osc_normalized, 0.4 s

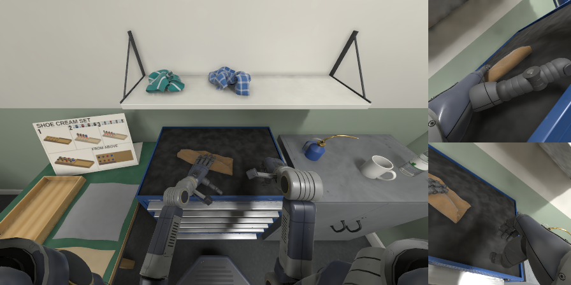R 408 -194 1052, 11 4 -99, 98 -17 10, 38, tips 15 20 125, 21 73 125, 4 74 125, -12 74 121, -28 76 109. L 486 40 924, 37 -17 -91, -84 36 -41, 96, tips 122 -1 32, 26 -145 95, 4 -153 102, -18 -145 97, -40 -125 82. Base. Head 0 46. Camera 112 0 1549, 70 0 -72, 0 -100 0

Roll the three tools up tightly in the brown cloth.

[0.000, 0.000, 0.000, 0.000, 0.000, 0.000, 0.20, 0.000, 0.000, 0.000, 0.000, 0.000, 0.000, 0.000, 0.000, 0.000, 0.000, 0.000, 0.000, 0.000, 0.000, 0.000, 0.056, -0.033, -0.010, 0.003, 0.000, 0.037, -1.00, 0.000, 0.000, 0.000, 0.000, 0.000, 0.000, 0.000, 0.000, 0.000, 0.000, 0.000, 0.000, 0.000, 0.000, 0.000, 0.000, 0.000, 0.000, 0.000, 0.000]
